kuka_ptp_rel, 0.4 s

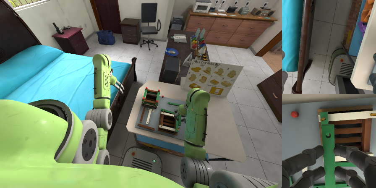R joints -4 -38 84 70 113 155 29, 414 -174 158, 1 -1 -100, 2 100 -1, 11, tips 18 -13 146, 18 14 146, -18 15 145, -18 -13 145. L joints 21 -16 93 39 114 155 -167, 470 347 214, 0 0 -100, 18 -98 0, 126, tips 18 74 147, 18 -74 147, -18 -74 147, -18 74 147. Torso joints 746. Base. Camera 102 21 783, 56 16 -81, 27 -96 0

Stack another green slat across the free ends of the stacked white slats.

R: PTP_REL {A1 -12.84, A2 0.52, A3 -2.07, A4 2.41, A5 -2.21, A6 2.42, A7 8.81}
R: GRIP(0.0)
L: PTP_REL {A1 -0.01, A2 0.00, A3 0.21, A4 -0.18, A5 -0.07, A6 0.08, A7 -0.06}
